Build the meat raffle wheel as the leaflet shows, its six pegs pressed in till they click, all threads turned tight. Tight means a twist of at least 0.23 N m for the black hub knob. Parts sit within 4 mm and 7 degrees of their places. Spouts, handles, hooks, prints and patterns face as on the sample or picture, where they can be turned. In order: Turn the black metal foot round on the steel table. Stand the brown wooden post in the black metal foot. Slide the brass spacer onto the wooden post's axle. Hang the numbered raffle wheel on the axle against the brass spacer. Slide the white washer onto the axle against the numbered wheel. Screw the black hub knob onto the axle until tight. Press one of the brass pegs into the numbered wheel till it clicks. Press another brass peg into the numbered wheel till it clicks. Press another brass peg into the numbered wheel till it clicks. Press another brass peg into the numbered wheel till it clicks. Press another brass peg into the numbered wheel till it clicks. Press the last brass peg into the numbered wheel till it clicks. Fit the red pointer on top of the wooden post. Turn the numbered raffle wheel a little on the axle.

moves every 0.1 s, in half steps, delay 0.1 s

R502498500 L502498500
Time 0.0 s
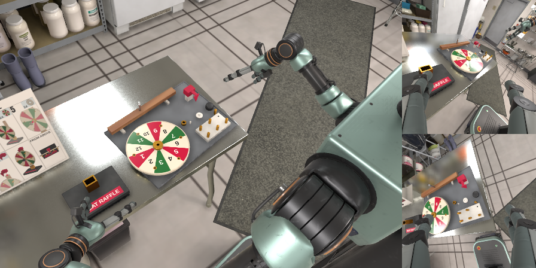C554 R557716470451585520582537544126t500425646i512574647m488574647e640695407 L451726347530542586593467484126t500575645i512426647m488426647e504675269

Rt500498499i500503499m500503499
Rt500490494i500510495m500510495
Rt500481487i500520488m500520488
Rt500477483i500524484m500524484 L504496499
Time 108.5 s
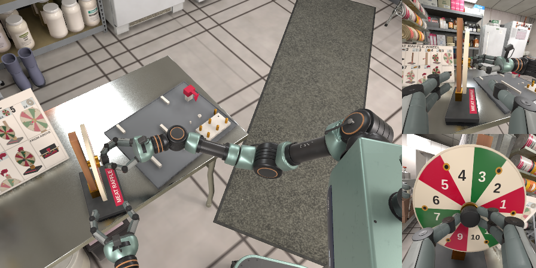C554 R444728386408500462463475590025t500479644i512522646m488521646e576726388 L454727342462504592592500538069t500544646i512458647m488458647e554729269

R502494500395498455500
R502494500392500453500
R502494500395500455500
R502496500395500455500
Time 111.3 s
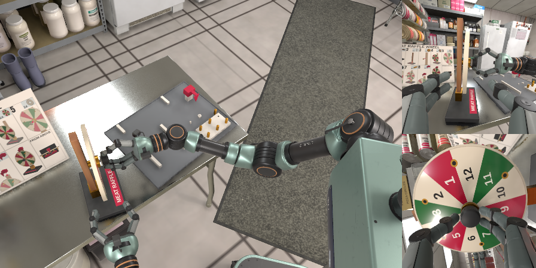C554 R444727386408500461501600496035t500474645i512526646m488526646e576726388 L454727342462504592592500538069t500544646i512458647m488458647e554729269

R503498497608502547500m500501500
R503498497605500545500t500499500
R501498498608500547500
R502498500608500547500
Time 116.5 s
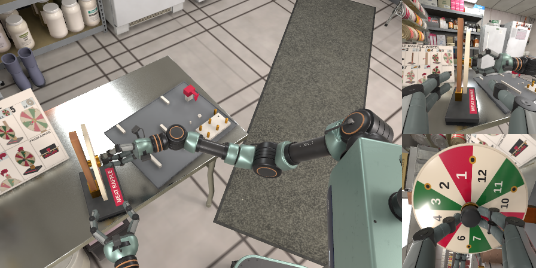C554 R444727386408500462497600507026t500479644i512523646m488522646e575726388 L454727342462504592592500538069t500544646i512458647m488458647e554729269

R502498500395500455500
R504498499392500453500
R504498499392500453500
R504500499397500456500
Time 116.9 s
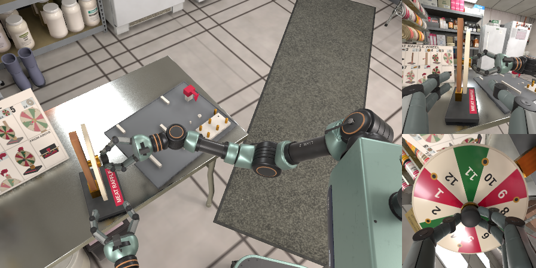C554 R444727386408500462526575439026t500479644i512523646m488522646e575725388 L454727342462504592592500538069t500544646i512458647m488458647e554729269

R502498500432500473500
R502498500475500489500
hold
hold
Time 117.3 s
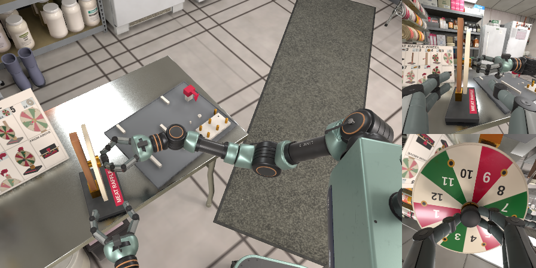C554 R444728386408500461537531412026t500479644i512523646m488522646e575725389 L454727342462504592592500538069t500544646i512458647m488458647e554729269

R504496499505502503500t500522491i500482494m500482494
R504496499510502506500t500508497i500494498m500494498
R502496500514500507500t500499500i500501500m500501500
R502496500520500508500t500498500i500502500m500502500
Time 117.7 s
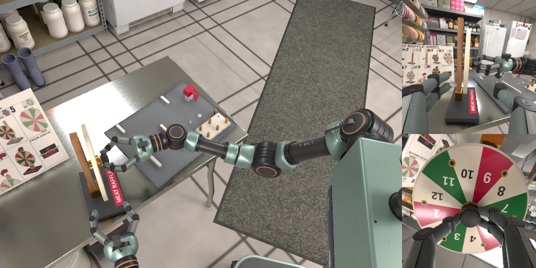C554 R444728386408500461536534413026t500479645i512523646m488522646e575725388 L454727342462504592592500538069t500544646i512458647m488458647e554729269

R502496500550500521500t500497500i500503500m500503500
R503496497582502536500
R503496497603500546500m500502500
R503498495605500545500t500498500
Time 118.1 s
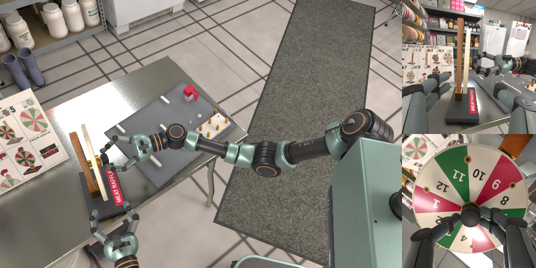C554 R444727387408500461529566431033t500476645i512526646m488525646e575725388 L454727342462504592592500538069t500544646i512458647m488458647e554729269

R503496497608500547500t500498500m500501500
R503498497606500547500t500497500
R503498497606500547500m500501500
R503498497606500547500
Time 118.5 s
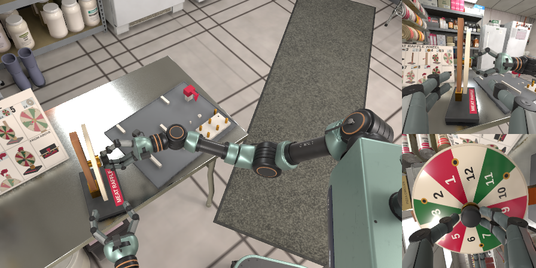C554 R444727386408500461501600497036t500473645i512527646m488526646e575725388 L454727342462504592592500538069t500544646i512458647m488458647e554729269

R503496497608500547500
R503498497608500547500
R503498497608500547500
R503500497606500547500
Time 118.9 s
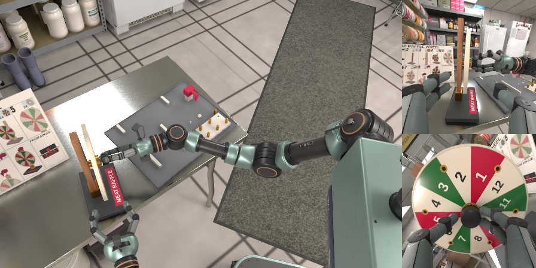C554 R444727386408500461473571565038t500472645i512527646m488527646e575726388 L454727342462504592592500538069t500544646i512458647m488458647e554729269

R502498500606502547500
R502500500608502547500
R502498500607500545500
R502500500609500546500
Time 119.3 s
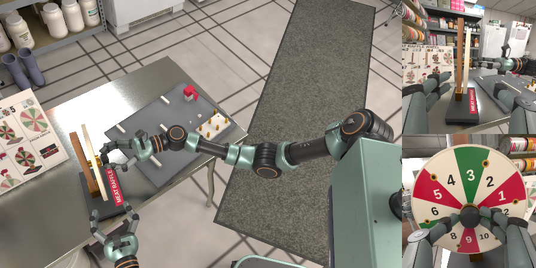C554 R444728386408500462462498592038t500472645i512527646m488527646e576726388 L454727342462504592592500538069t500544646i512458647m488458647e554729269

R502498501608500547500
R502498500606500547500
R502498500606500547500
R502498500608500547500
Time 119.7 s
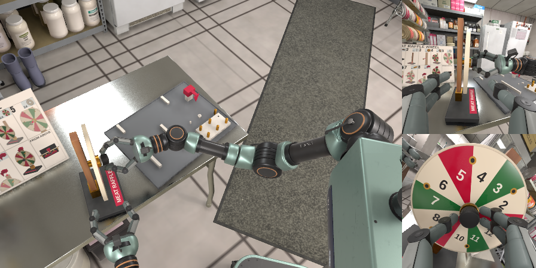C554 R444728386408500462475426562038t500472645i512527646m488527646e575726388 L454727342462504592592500538069t500544646i512458647m488458647e554729269

R502498501608500547500
R502496501608500547500
R502496501605500545500
R502496500608500547500
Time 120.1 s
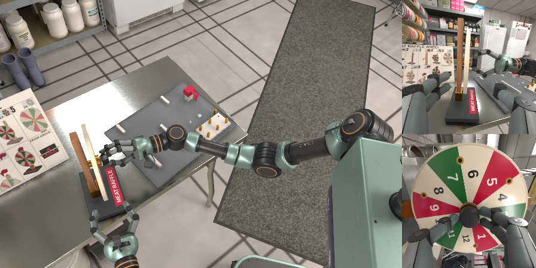C554 R444728386408500461504400492038t500472645i512527646m488527646e575725388 L454727342462504592592500538069t500544646i512458647m488458647e554729269

R502496500606500547500
R502496500608500547500
R502496500605502545500
R502496500601502544500
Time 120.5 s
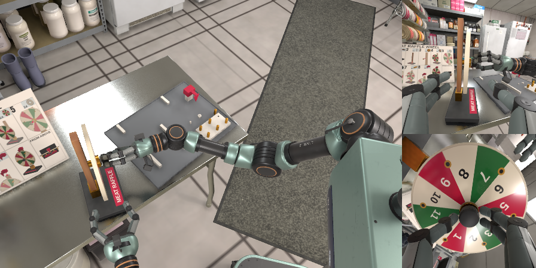C554 R444728386408500461531438428038t500472645i512527646m488527646e575725388 L454727342462504592592500538069t500544646i512458647m488458647e554729269

R502498500567500530500
hold
hold
R503496497500500500500
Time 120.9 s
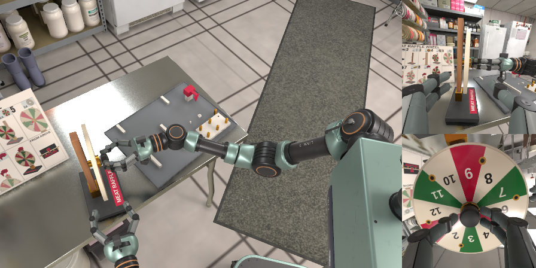C554 R444728387408500461538486409038t500472645i512527646m488527646e575725389 L454727342462504592592500538069t500544646i512458647m488458647e554729269

hold
hold
R502498500495500497500t500503500i500497500m500497500
R502498500488500495500t500504501i500496501m500496501
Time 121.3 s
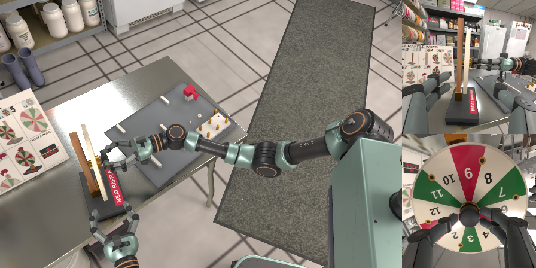C554 R444728386408500461538486409038t500472645i512527646m488527646e575725388 L454727342462504592592500538069t500544646i512458647m488458647e554729269

R502498500486500495500
R502498500480500492500t500504500i500496500m500495500
R504498499450500479500t500505500i500499500m500494500
R503498497418500464500t500501499i500499499m500498499
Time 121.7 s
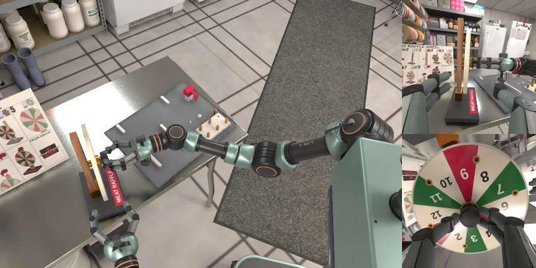C554 R444728387408499461537472412030t500476646i512524647m488523647e575725388 L454727342462504592592500538069t500544646i512458647m488458647e554729269

R503498497399500456500t500513496i500490497m500491497
R503498497392500453500t500524490i500481494m500482493
R503498497395500455500i500483494
R503498497392500453500t500523490i500482494m500482494
